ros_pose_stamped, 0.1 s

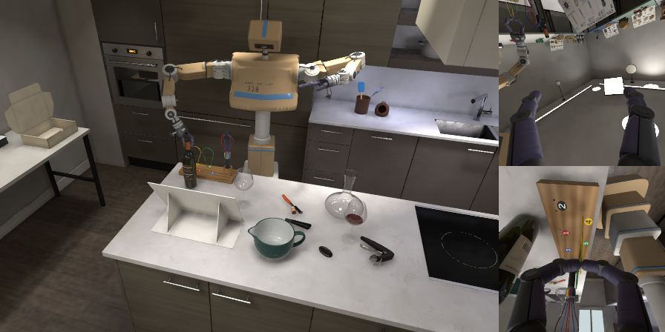R 317 -410 156, 10 49 -86, -98 19 0, 0, tips 0 -9 130, 0 7 131. L 329 246 559, 57 -82 -7, 81 54 20, 126, tips 0 75 146, 0 -74 147. Base. Camera 2128 49 1190, -84 -5 -53, -7 100 2
right_pose: {position: {x: 0.3168, y: -0.4098, z: 0.1559}, orientation: {x: -0.615, y: 0.745, z: 0.166, w: 0.201}}
right_gripper: {position: 0.0000}
right_thumb: {thumb_x: 0.0000, thumb_y: -0.0094, thumb_z: 0.1301}
right_index: {index_x: 0.0000, index_y: 0.0066, index_z: 0.1309}
left_pose: {position: {x: 0.3287, y: 0.2456, z: 0.5592}, orientation: {x: 0.403, y: 0.611, z: -0.255, w: 0.632}}
left_gripper: {position: 0.1261}
left_thumb: {thumb_x: 0.0000, thumb_y: 0.0746, thumb_z: 0.1460}
left_index: {index_x: 0.0000, index_y: -0.0741, index_z: 0.1465}
base: {forward: 0.0000, left: 0.0000, turn_left: 0.000}

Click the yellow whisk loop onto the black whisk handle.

right_pose: {position: {x: 0.3167, y: -0.4095, z: 0.1586}, orientation: {x: -0.615, y: 0.745, z: 0.166, w: 0.201}}
right_thumb: {thumb_x: 0.0000, thumb_y: -0.0065, thumb_z: 0.1301}
right_index: {index_x: 0.0000, index_y: 0.0044, index_z: 0.1308}
left_pose: {position: {x: 0.3286, y: 0.2456, z: 0.5593}, orientation: {x: 0.403, y: 0.611, z: -0.255, w: 0.632}}
base: {forward: 0.0001, left: 0.0001, turn_left: 0.000}
